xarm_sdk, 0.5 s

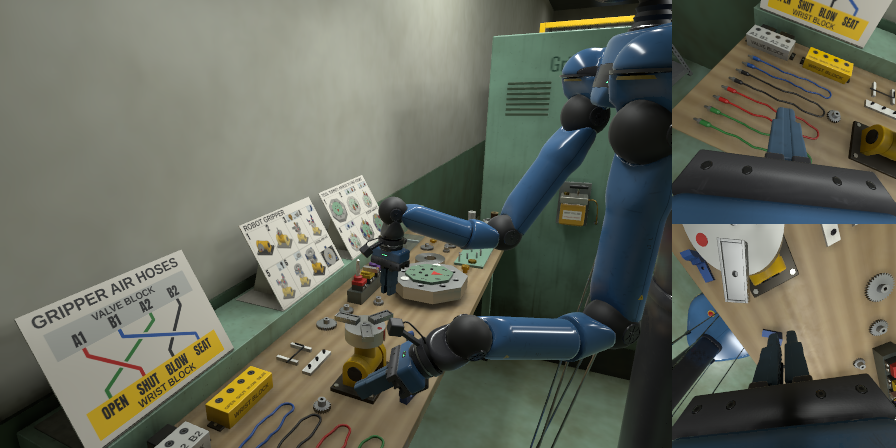R 559 -25 1006, 4 0 -100, 88 -47 4, 10. L 539 404 1000, 82 4 -57, 5 -100 0, 0. Base. Camera 388 1111 1542, 26 -92 -29, -97 -26 -3
right.set_servo_cartesian([558.7, -25.2, 1005.8, 177.8, -1.2, 61.8])
right.set_gripper_position(86)
left.set_servo_cartesian([539.1, 404.4, 999.6, -179.6, -55.0, 2.7])
left.set_gripper_position(0)
base.move(0.0, 0.0, 0.0)

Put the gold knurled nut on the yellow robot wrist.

right.set_servo_cartesian([516.0, -160.1, 983.7, 176.6, -2.0, 46.7])
right.set_gripper_position(448)
left.set_servo_cartesian([538.9, 405.0, 999.5, -179.7, -55.0, 2.8])
base.move(-0.1, 0.0, 0.0)
